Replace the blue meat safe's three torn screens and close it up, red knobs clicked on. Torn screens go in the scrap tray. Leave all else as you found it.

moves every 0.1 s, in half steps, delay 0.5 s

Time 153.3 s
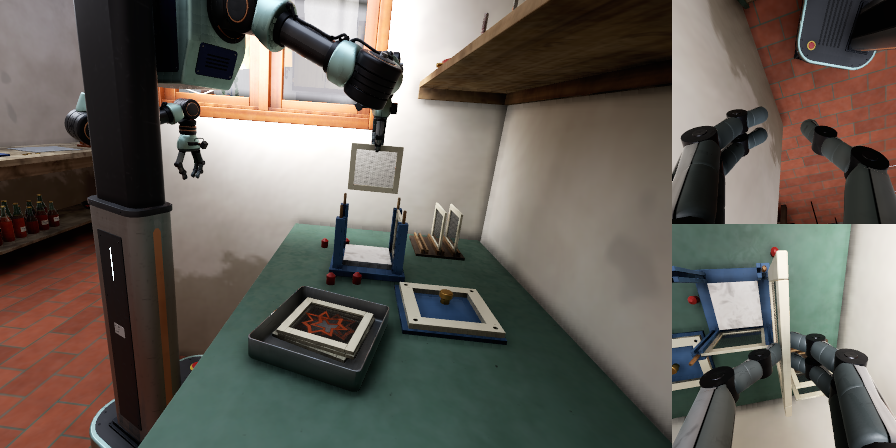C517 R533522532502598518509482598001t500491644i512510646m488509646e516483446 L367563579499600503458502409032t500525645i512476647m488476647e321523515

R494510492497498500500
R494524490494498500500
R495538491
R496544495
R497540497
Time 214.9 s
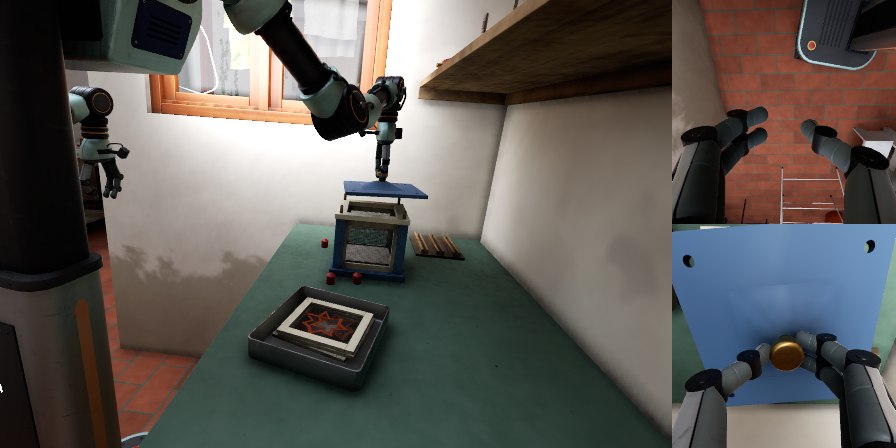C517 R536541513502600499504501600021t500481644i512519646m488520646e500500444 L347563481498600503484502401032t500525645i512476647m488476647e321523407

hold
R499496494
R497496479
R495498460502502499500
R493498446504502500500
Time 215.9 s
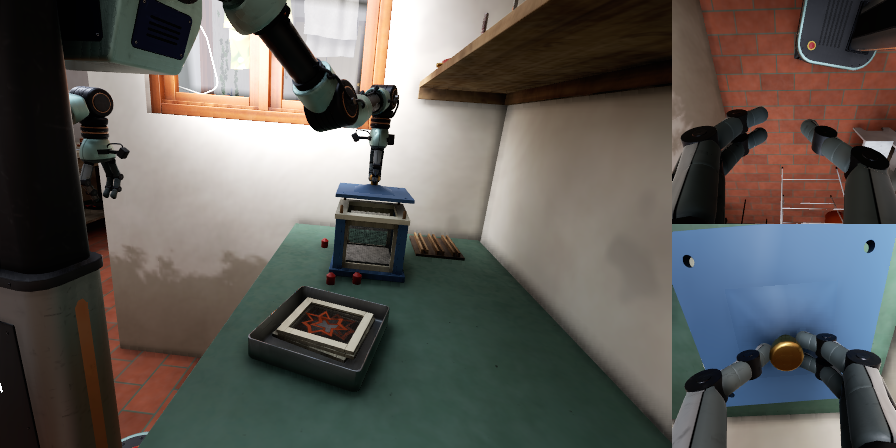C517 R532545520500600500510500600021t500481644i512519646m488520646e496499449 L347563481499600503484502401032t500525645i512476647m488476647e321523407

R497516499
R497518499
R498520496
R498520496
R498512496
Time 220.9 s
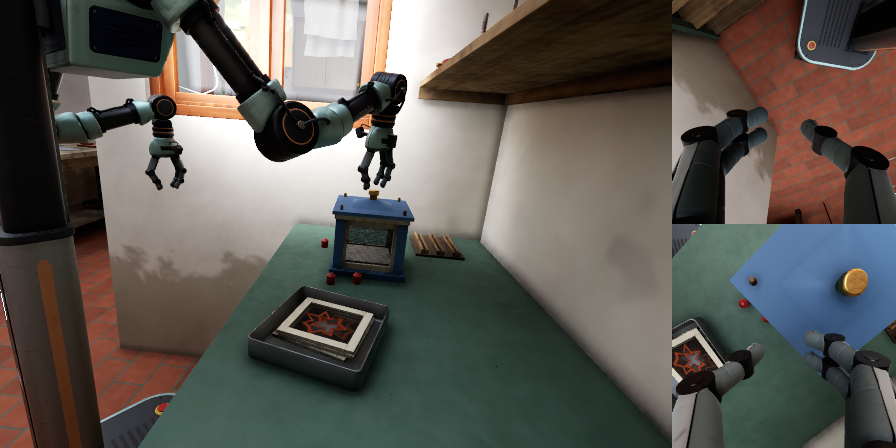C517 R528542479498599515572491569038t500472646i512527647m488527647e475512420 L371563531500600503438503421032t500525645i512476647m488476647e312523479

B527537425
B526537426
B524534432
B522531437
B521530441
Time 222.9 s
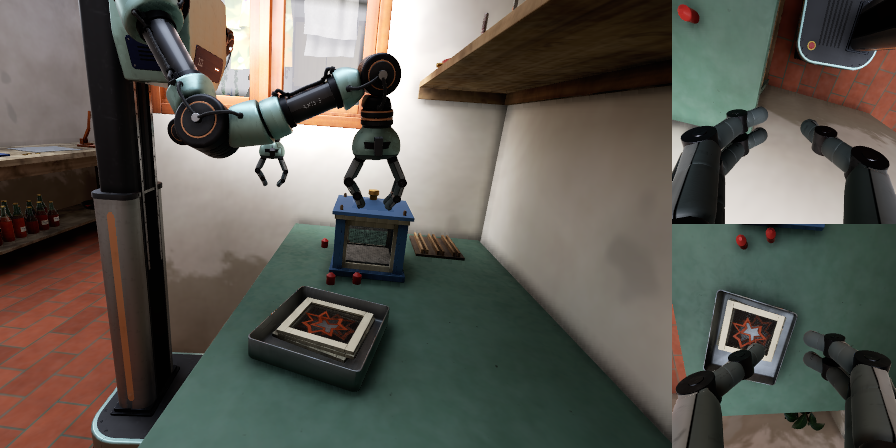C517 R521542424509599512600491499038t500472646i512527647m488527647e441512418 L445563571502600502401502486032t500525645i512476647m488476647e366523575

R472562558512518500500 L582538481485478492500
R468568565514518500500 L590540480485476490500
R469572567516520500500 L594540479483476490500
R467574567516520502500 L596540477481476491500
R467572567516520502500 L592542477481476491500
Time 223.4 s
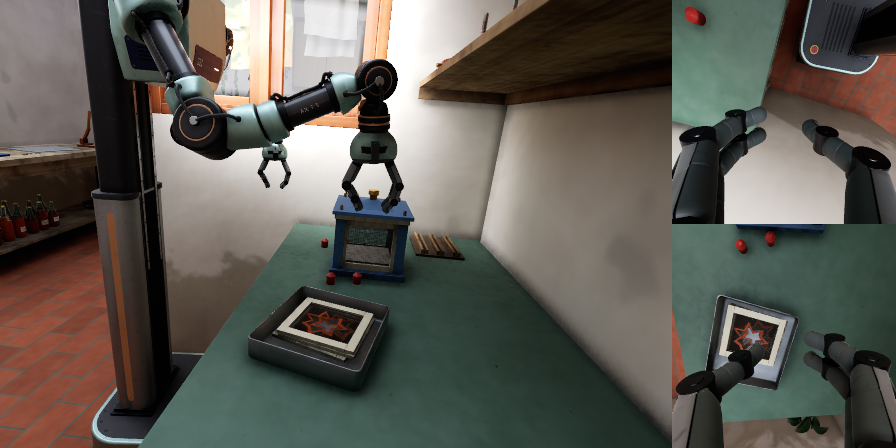C517 R520546427510599514600491496038t500472646i512527647m488527647e439514419 L449566570503600500402503483036t500527645i512475647m488474647e369524574

R467574567516520500500 L592544477483476490500
R466574565514520500500 L592544477483476492500
R468574563514520498500 L592544477481476493500
R466576565514520498500 L594546475481476491500
R472572558514520498500 L586544476481476491500
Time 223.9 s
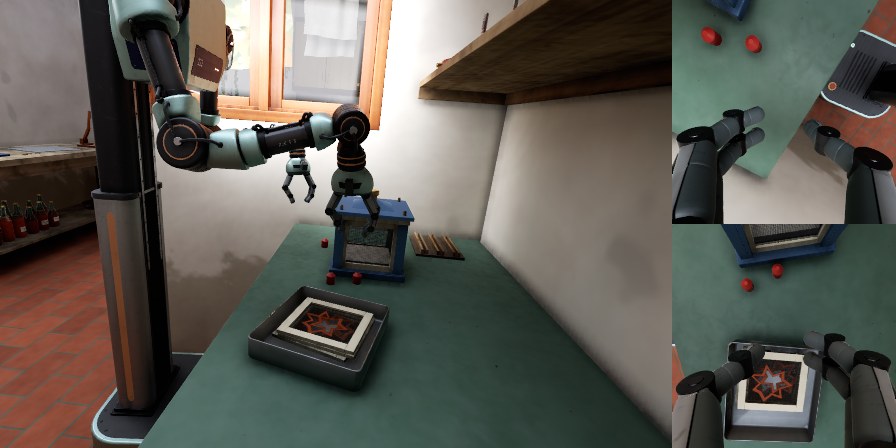C517 R513565445513596525597493478038t500472646i512527647m488527647e427523429 L474577564512598486408506461038t500528645i512473647m488473647e388529572

R477568552512520498500 L576544478483476490500
R483556537508514499500 L554540483487482494500
R491538521504506499500 L529530488493490495500
R495520509502502500500 L511516494
R498504502 L502504498500498498500
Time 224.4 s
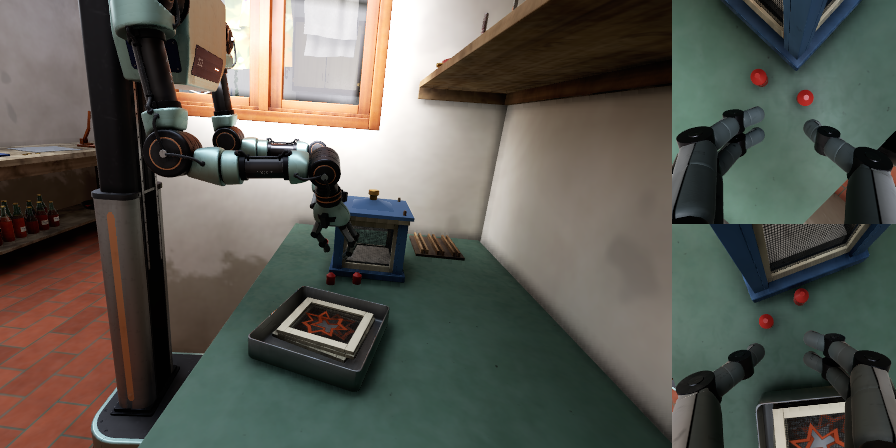C517 R504586463518592535591497459038t500472646i512527647m488527647e414528441 L501590557523593473420503441038t500528645i512473647m488473647e407528570

hold
hold
hold
hold
L498498498
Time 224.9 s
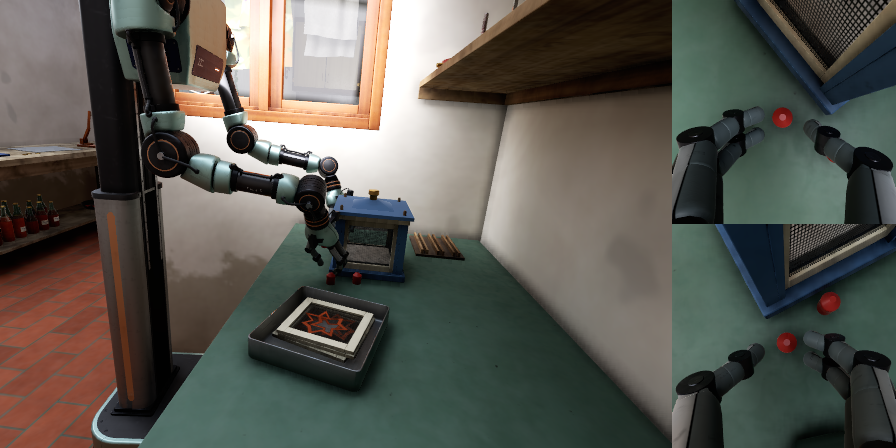C517 R501599472523589539586500449038t500472646i512527647m488527647e410529447 L514599553532589467429500430038t500528645i512473647m488473647e418526568

R500500498
hold
hold
hold
R498508502t500501500i500499500m500499500 L500508498t500499500i500501500m500501500
R501520506t500505499i500496499m500496499 L501520496t500495499i500504499m500504499
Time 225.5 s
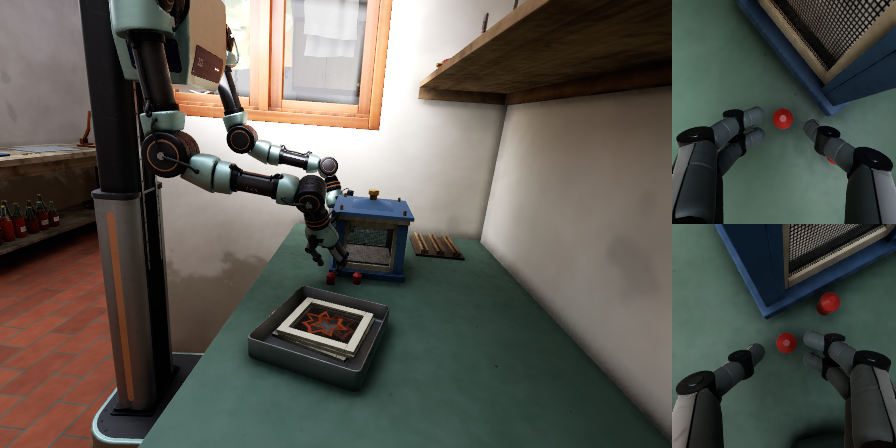C517 R501599472523589539586500449038t500472646i512527647m488527647e410529446 L514599553532589468429500430038t500528645i512473647m488473647e418526568

R503528508t500501500i500499500m500499500 L503528494t500499500i500501500m500501500
R503530506t500505499i500496499m500496499 L505530493t500496499i500504499m500504499
R503526506t500502500i500497500m500497500 L503526494t500498500i500502500m500503500
R501520504t500510500i500489500m500489500 L501520496t500490500i500511500m500511500
R498512502t500502500i500498500m500498500 L500512498t500498500i500501500m500502500
Rt500501500i500498500m500499500 Lt500499500i500501500m500501500
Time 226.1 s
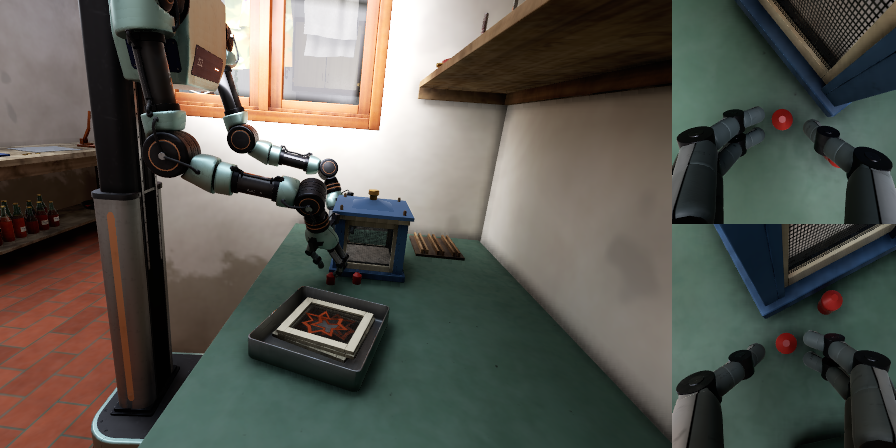C517 R501602472523589539586500449035t500473645i512526647m488526647e411529447 L514601552532589468429500430036t500527645i512474646m488474647e419526568

Rt500500501i500499500m500499500 Lt500496500i500504500m500504500
Rt500505499i500496499m500496499 Lt500496500i500504500m500504500
Rt500510497i500493498m500492498 Lm500504500
Rt500501500i500496500m500496500 Lt500499500i500501500m500501500
R500494500t500503500i500498500m500498500 L498496500t500495498i500504499m500504499
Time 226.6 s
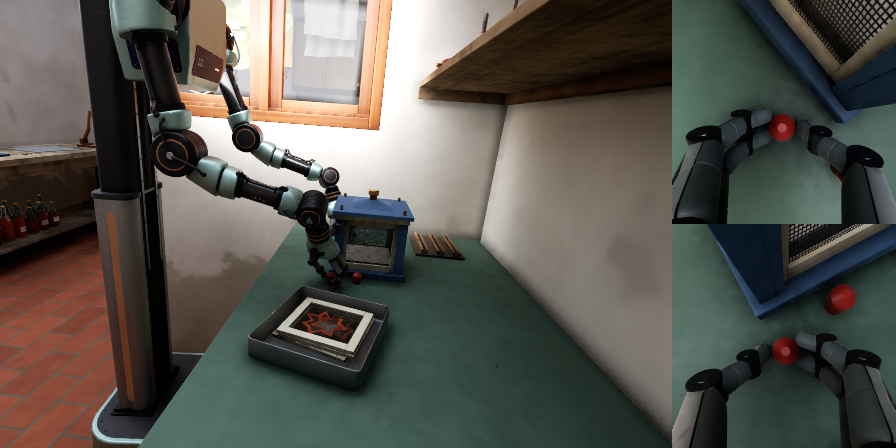C517 R502608474523589539586500449021t500481645i512519647m488518646e414528448 L515608551532589468429500430021t500520645i512481646m488481646e423525567

R500476498t500507498i500495499m500496499 L498480500t500490496i500507497m500507497
R501454494502500500500t500511495i500493497m500494497 L500458500t500489496m500508497
R514432484506498499500m500493497 L510434501502500500500i500508497m500508497
R527418476508498499500t500511496i500491497m500492497 L520418499504498499500i500507498
R543410486502502502500t500510497 L536410497504500499500
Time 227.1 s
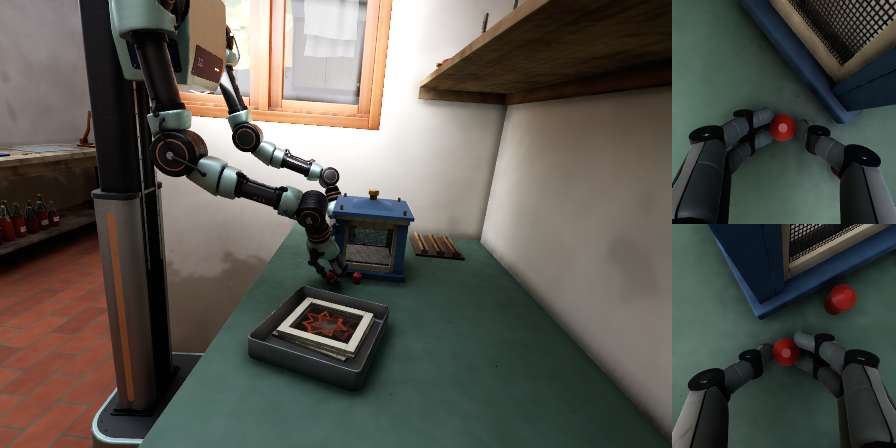C517 R502608474523589539586500449018t500482645i512517646m488517646e414528448 L515608551532589468429500430020t500519645i512482647m488483647e423525567

R554406499495508507500 L548410497504502499500
R560402508489516510500 L556410498502506502500
R560402510489522510500 L556412496500508502500
R558404508495524507500 L555410492500506502500
R559406504502520502500 L553412487502504500500
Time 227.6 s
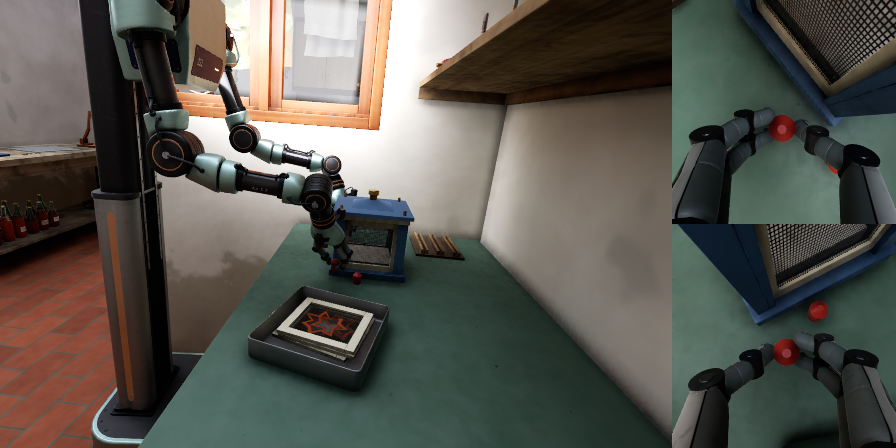C517 R506595471523588542587501450016t500483644i512517646m488517646e414528444 L518595551533589469429501429017t500517645i512483646m488483646e421525566

R567416503512506498500 L553414475502500500500
R576432508515492494500 L553424462500496500500
R581448519509482491500 L552438451498494498500
R581460531499476490500 L547450443496494499500
R557476535493480493500 L532470451494496499500
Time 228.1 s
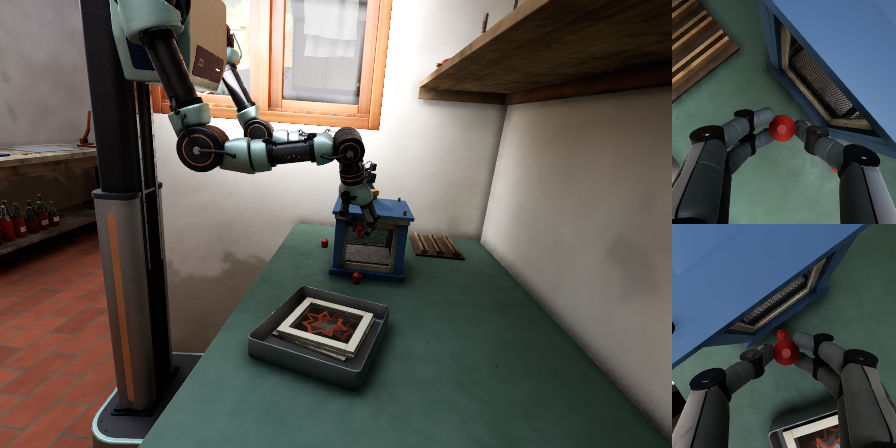C517 R522569472523592533578504437016t500483645i512517646m488517646e429524449 L533572550530590469426502432017t500517645i512483646m488483646e435520565

R532486528491486495500 L517482465
R510492517 L504492483498500500500
R501494504498498498500 L499494492
hold
hold
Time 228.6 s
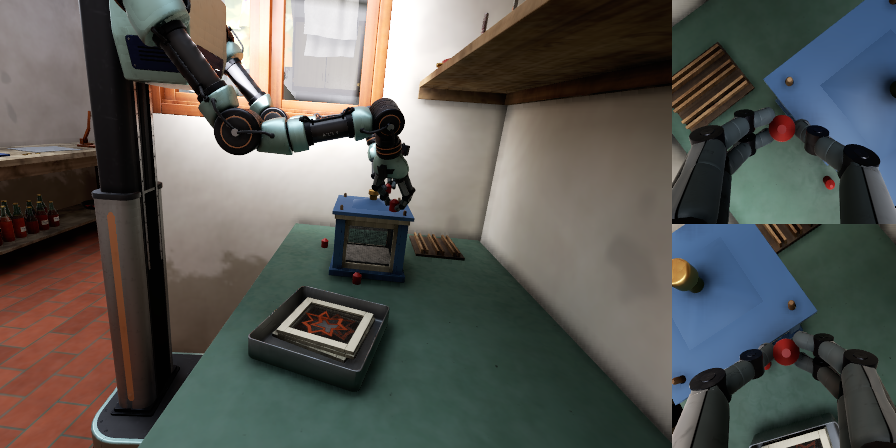C517 R543553476524588541583504444016t500483645i512517646m488517646e449512449 L547553539532590470428502430017t500517645i512483646m488483646e449509558

R504504512 L507504491
R511510523 L516508484
R512514527 L518510481
R511514523500500498500 L516510484
R504512514 L507512489498500498500
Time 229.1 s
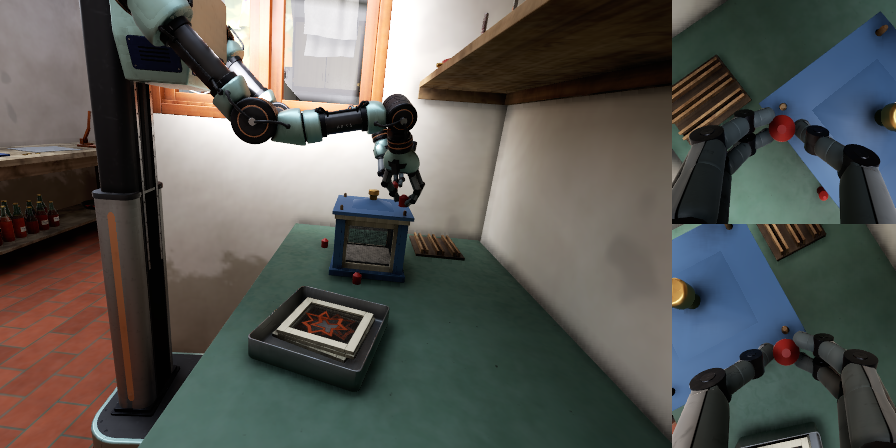C517 R547551479523589539586500449016t500483645i512517646m488517646e454508452 L550551534532589468429500430017t500517645i512483646m488483646e452507556

R499514506 L499514496
R496516503 L496516501500500500500
R496516501 L496514501
hold
R498502500
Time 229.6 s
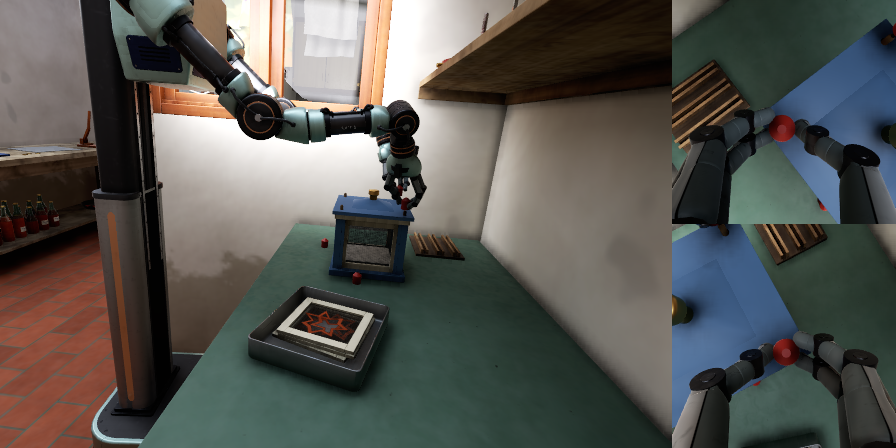C517 R550554484523589539586500449016t500483645i512517646m488517646e457505455 L554554530532589468429500430017t500517645i512483646m488483646e456503554

hold
hold
hold
hold
Rt500505498i500496499m500496499 Lt500495499i500504499m500504499
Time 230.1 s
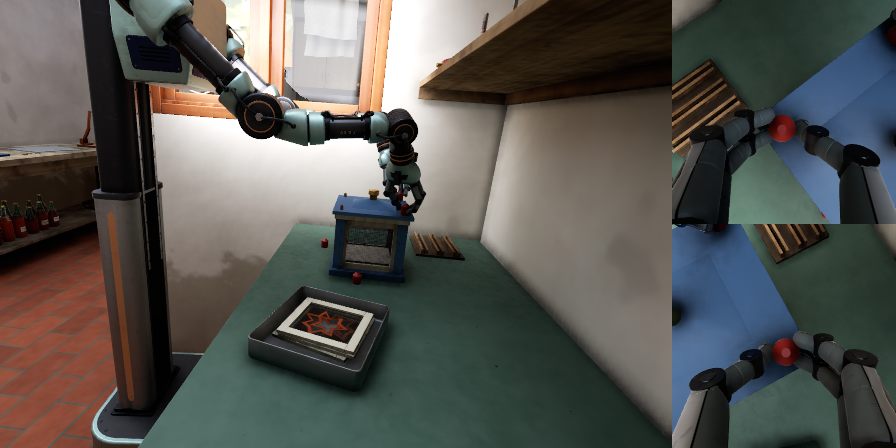C517 R551558485524589539586500449016t500483645i512517646m488517646e457505455 L554558530532589467429500430017t500517645i512483646m488483646e456502555

R498496498t500501500i500499500m500499500 L498496498t500501500i500501500m500501500
R498494498t500498500i500501500m500502500 L498494498t500501500i500498500m500498500
R498492500t500497500i500503500m500503500 L498490500t500502500i500497500m500497500
R498482498 L496482501
R496472499t500501500i500500501m500497501 L494474503t500494498i500504499m500505499
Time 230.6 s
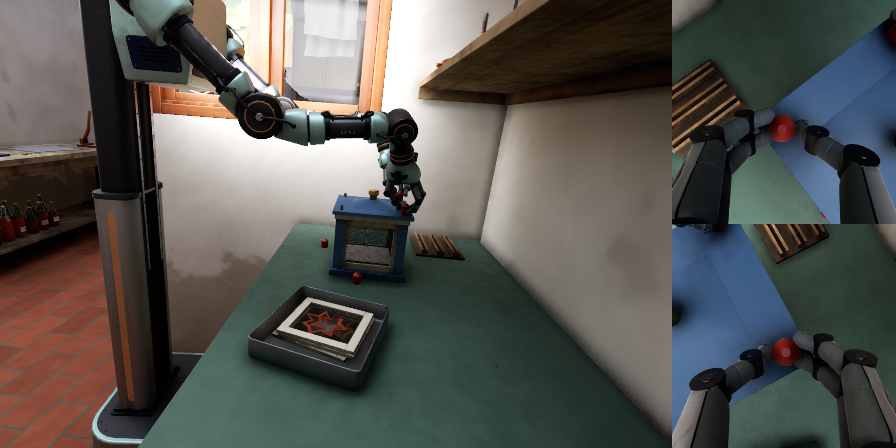C517 R551558485524589539586500449016t500483645i512517646m488517646e457505455 L554558530532589467429500430017t500517645i512483646m488483646e456502555

R495472495t500501500i500500501 L493474505t500480491i500516494m500517494
R495476495t500500501i500499500m500496500 L493478507t500468483i500526489m500526489
Rt500499500i500500499m500494500 L495488505t500501503i500501502m500502502
Rm500494500 Lt500509508i500495505m500496505
R498500500i500501500 L498500500t500509507i500496504
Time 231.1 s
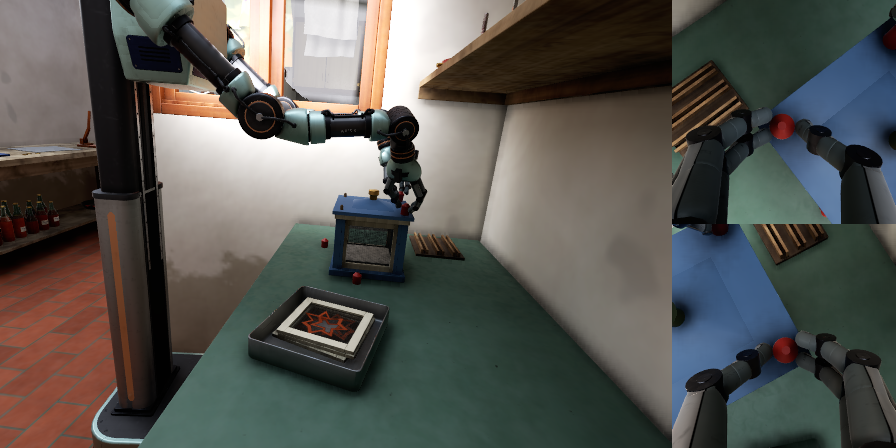C517 R551556485524589539586500449022t500480645i512519646m488519646e457505455 L555556530532589467429500430022t500520645i512480646m488481647e456502555

R498500500t500515495i500489497m500491496 L498500500t500491496i500508497m500508496
R498500500t500504500i500497500m500498500 L496500501t500501501i500501501m500499500
R496500499t500503501i500496501 L496500501i500499501m500498501
R496500499t500500502i500498501 L496502501t500506503
R496502501t500503501i500496501 L498502500
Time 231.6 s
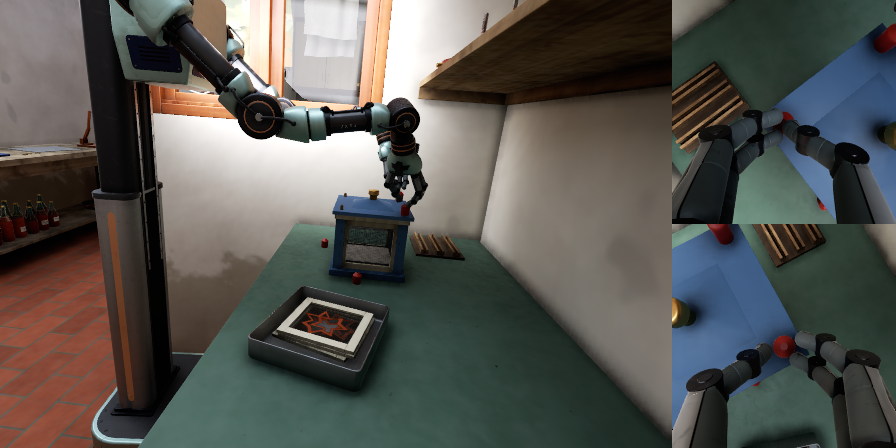C517 R550552484524589539586500449018t500480646i512519646m488512647e457505455 L554552531532589467429500430002t500509644i512490646m488491646e455503555

R498508500t500507497i500494498m500495498 L498508500
R498516500t500520490i500484493m500484492 L496516501
R496526501t500505498i500496498m500495498 L496526499
R496536503 L496536499m500501500
R499546504i500504502 L495544497m500502500
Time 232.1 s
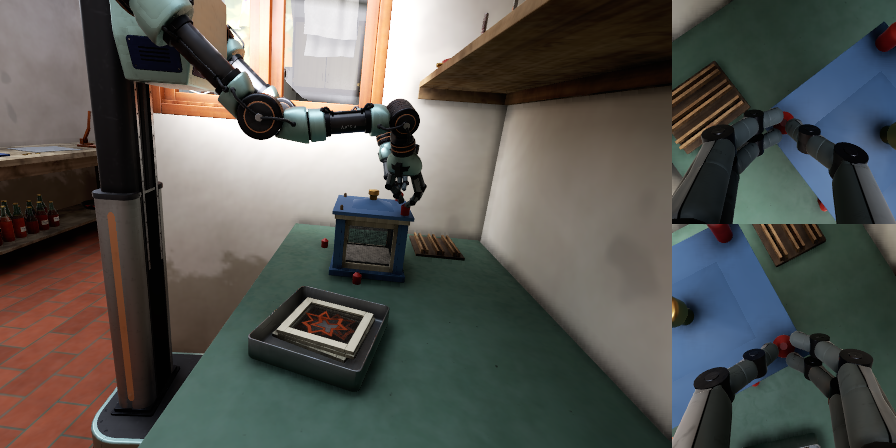C517 R550553484524589539586500449007t500487645i512513647m488509647e457505455 L554553531532589467429500430002t500510646i512491646m488491647e455503555

R501552504 L500548498m500504499
R501554504 L502548498m500505499
Li500502500
Li500503500m500506498
Rt500500501 Lm500507498
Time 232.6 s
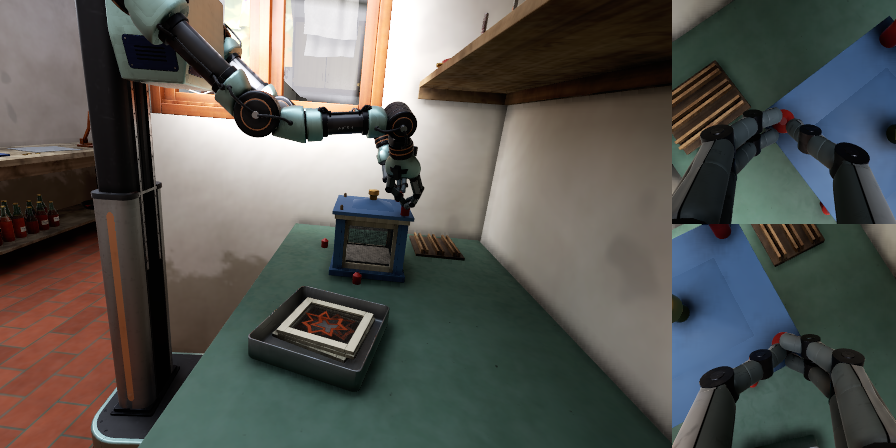C517 R550554483526588539586498449000t500494642i512504643m488508645e457505454 L553555531534588467429501430005t500511645i512489646m488487647e456502555

R503552506 L500544500i500504500
R501538504 L500532500m500508498
R500522502m500497500 L500518500t500506501i500498500m500502498
R500508500t500496502i500507503m500501501 L498506498t500514501i500490500m500494498
R498498500t500489502i500513503m500509501 L496496499t500516501i500487500m500491498
R498498502t500485502i500517503m500514501 L497492496t500513500i500488500m500490499
R497498505t500485502i500514502m500513501 L497492496t500503500i500495500m500494501
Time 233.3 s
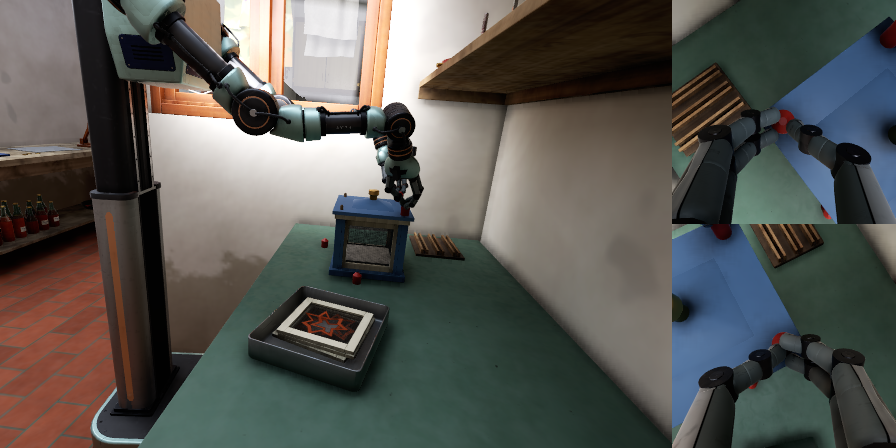C517 R550555483527588540586497449000t500493642i512504643m488508645e458504454 L553555531535588467429502430006t500511645i512488647m488487647e456502556

R493496505t500489502 L495498497t500498500i500499500
R495498505t500496501 L495500497t500496500i500502500
R497502506 L499502496
R501504506t500501500 L502504498t500495500i500504500m500504500
R501504504 L500510498t500494500i500505500m500505500
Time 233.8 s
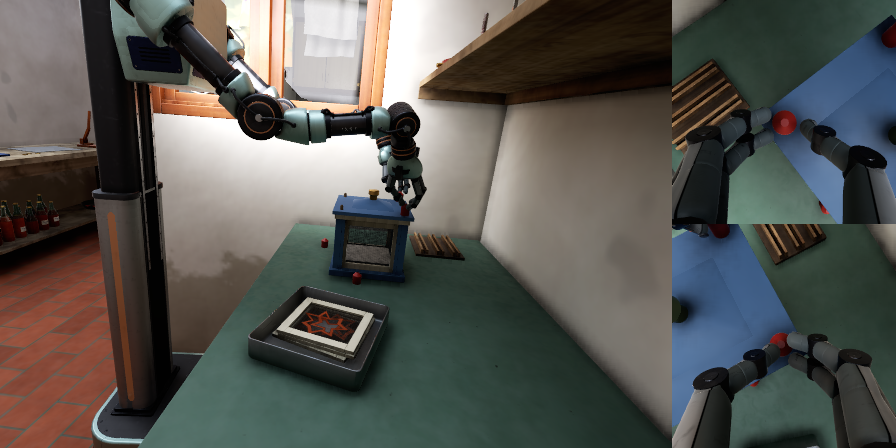C517 R551555484523589539586500449012t500485644i512514646m488514646e457505454 L554556531532589467429500430029t500526646i512478647m488481645e455503555

R498506502t500505500i500496500m500496500 L498514500t500494500i500505500
R496510503t500506500i500495500m500495500 L496508501t500494500i500505500m500505500
R496516501t500506500m500495500 Lt500498499i500501500m500501500
R496512501t500505500i500495500m500495500 Lt500495498i500503499m500503499
Rt500503498i500499499m500498499 Lt500492496i500506497m500506497
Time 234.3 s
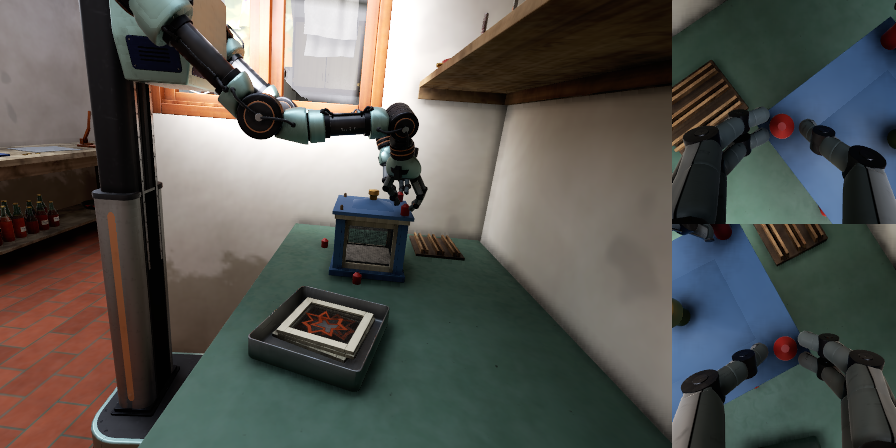C517 R551555485524589539586500449029t500476646i512522646m488522647e457505455 L554556530532589467429500430027t500523646i512478647m488479646e456502555

Rt500506497i500496498m500497498 Lt500490496i500507497m500507497
Rt500508497i500495498m500496498 Lt500490496i500508497m500508497
L496496501
L496494501m500508498
R498494498m500496499 Lt500489496
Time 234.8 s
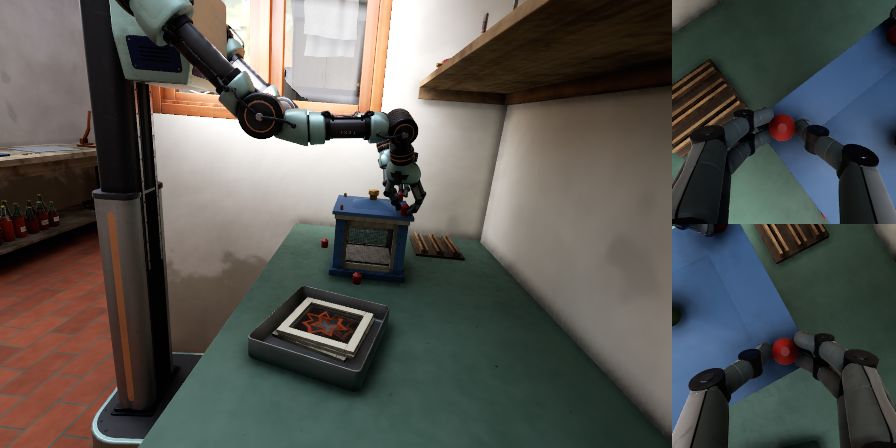C517 R551558485524589539586500449019t500481646i512518647m488517647e457505455 L554558530532589467429500430019t500518646i512482647m488482647e456502555

hold
R498494498 L496494501
Rt500508497i500494498m500495499
Rt500509496i500493498m500494498
Rt500511496
Rt500508497i500495498m500495498 Lt500492497i500506498m500506498
Rt500503499i500498499m500499499 L496496501t500497499i500502499m500502499
R498498500t500499500i500501500m500501500 L496498501t500501500i500499500m500499500
R498496500t500498500i500502500m500502500 L496496501t500502500i500498500m500498500
R496490501t500497500i500504500m500504500 L496490501t500503500i500497500m500497500
R496474501t500496500i500505500m500505500 L496472501t500504500i500496500m500496500
R494460499i500503500 L495458505498502502500
R485462490500500488500t500494499i500506500m500507500 L480466529493510509500t500507500i500494500m500494500
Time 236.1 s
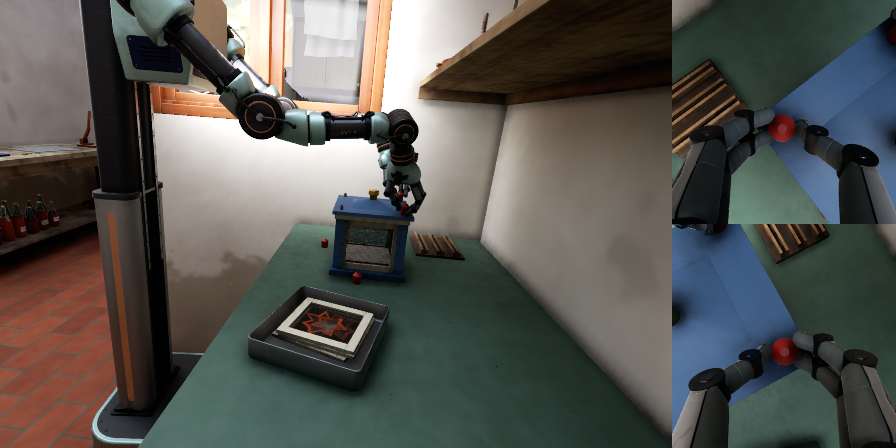C517 R551558485523589539586500449018t500482646i512517646m488516646e457505455 L554558530532589467429500430018t500517645i512483646m488483646e456502554

R471474480501500476500t500495500 L463484557488520516500i500495500m500495500
R448492471500502468500 L447510574488526516500m500496500
R431504465499506466500i500503500 L437530573491526511500
R413516457498508472500m500501501 L426550563495526507500i500499500
R407524456495510480500 L420562547497526505500
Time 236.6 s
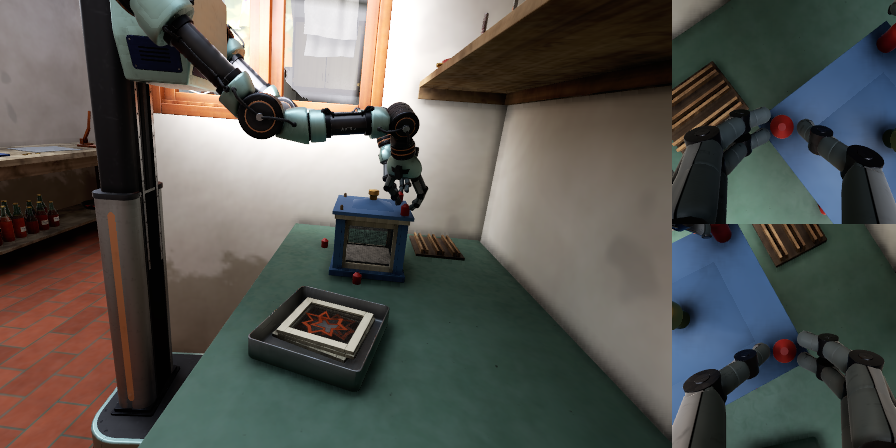C517 R551554485524589539586499449027t500477646i512521646m488521646e457505455 L554553530531589467428499430027t500522646i512478646m488478646e456502555

R418544461495512493500 L417572531496524503500
R435568468497510506500 L418574521496522501500
R463588481500504516500 L417574511495520497500
R485602490503498522500 L416574503495520495500
R494602499507492523500 L415570495497516492500
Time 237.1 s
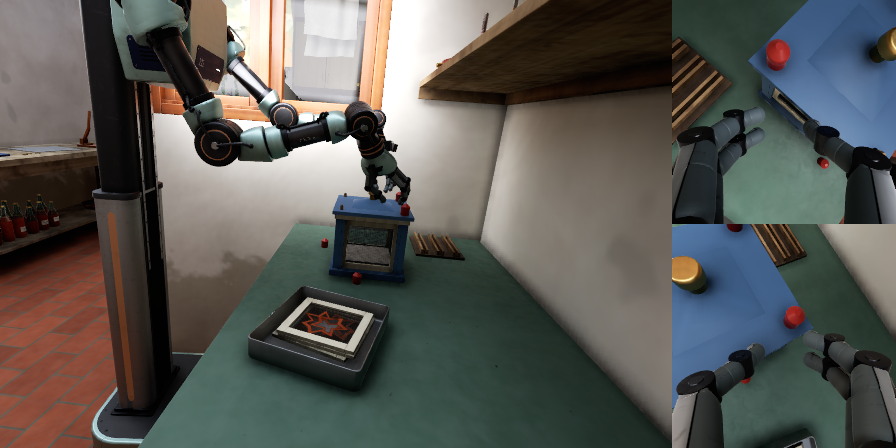C517 R537552477547580537581477446037t500472646i512527646m488527646e431523452 L540558547513588455416486448037t500528646i512474646m488473647e453506569

R493602505511488523500 L410570492500514488500
R485596510515488518500 L412570490506510485500
R478586515514490512500 L422566490510508485500
R482568515511494507500 L444554489511504488500
R493544511 L471540492507502493500
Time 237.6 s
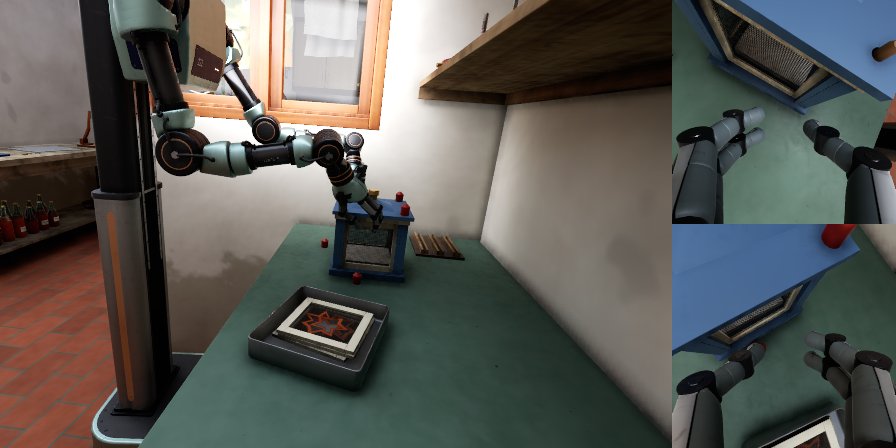C517 R523571470544583533579481442038t500472646i512527646m488527647e417527448 L518578552504586450407485467037t500528646i512473646m488473647e436518574

R499524506 L487524496
hold
hold
hold
hold
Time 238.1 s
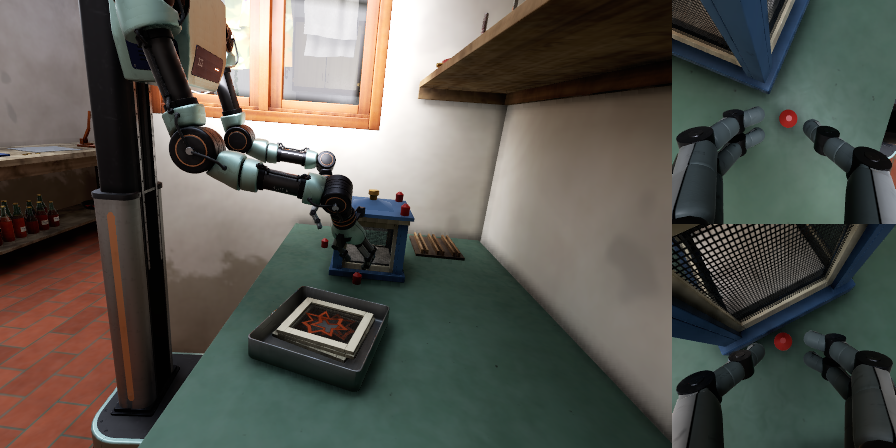C517 R519596473528584546586499449038t500472646i512527646m488527647e426525445 L497596550510588454403498475037t500528646i512473646m488473647e414527572

hold
R501510504t500501499m500499499 L499510496t500499500m500501500
R503522508500498500500t500505499i500498500m500496499 L501522494502500500500t500495499i500503500m500503500
R505526509t500503500i500497500m500496500 L501528492t500496500
R505526509t500502500i500499500m500499500 L501530490t500497500
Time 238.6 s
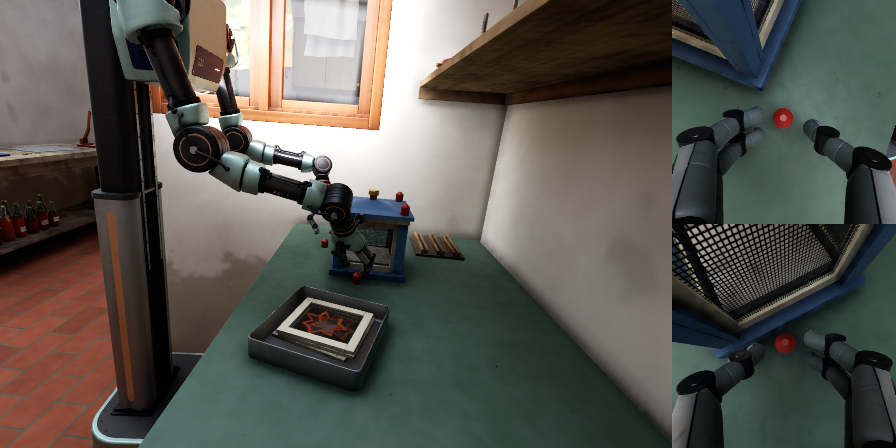C517 R519599474528584547586500449038t500472646i512527646m488527647e427525445 L496599549511589455403499475037t500528646i512473646m488473647e412528571

R503526508t500505499i500496499m500496499 L499528490t500494499i500505499m500505499
R503520506t500504500i500494500m500493500 L497522494t500495500i500507500m500507500
R499510504t500504500i500489500m500490500 L497512496i500509500m500505500
Rt500503501i500491501m500497501 Lt500497501i500504501m500504501
Rt500504500i500496500m500496500 Lt500496500i500504500m500504500
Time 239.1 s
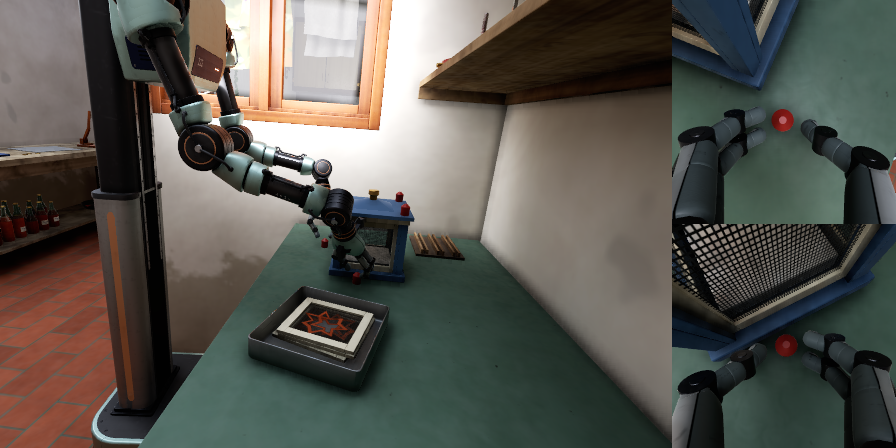C517 R520603475528584547586500450033t500475645i512526646m488524646e430523446 L496603548511589456403500475032t500524645i512475646m488475647e414527570

Rt500501500i500501500m500499500 Lt500499500i500501500m500501500
Rt500505498i500498498m500495498 Lt500496498i500504498m500503498
Rt500508496i500493497m500493497 Lt500493497i500506498m500505498
R498496498t500506497i500495498m500494498 L498494500
R497478496502500500500t500506498i500495499 L498478500500500498500t500492497i500507498m500505499
